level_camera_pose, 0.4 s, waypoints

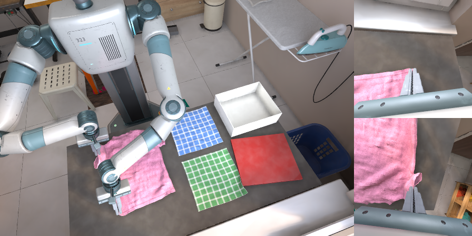R -455 937 406, -22 97 -9, -90 -24 -36, 2. L -328 996 147, -8 91 -40, -90 -24 -37, 2. Base. Camera 1048, -6 85 53, 100 7 0
R386734352478597491410476464002 L418749287492591460410476463002 B500500500

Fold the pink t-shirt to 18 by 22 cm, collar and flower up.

R398732356470595488412468464001 L422748289484589457413467464000
